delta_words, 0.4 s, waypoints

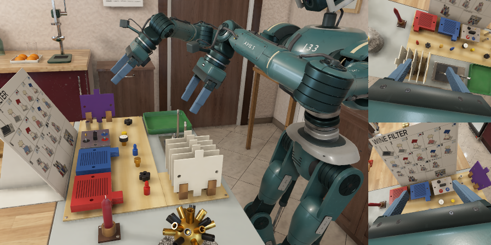R -210 252 911, -69 70 -16, -23 0 97, 110. L 24 288 772, -49 87 -11, -23 0 97, 87. Base. Camera 522, 1 41 91, 100 -2 0

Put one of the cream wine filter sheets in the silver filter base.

R right 0 L left 2 down 61 away 1 ccw 1 tipright 1 close 58
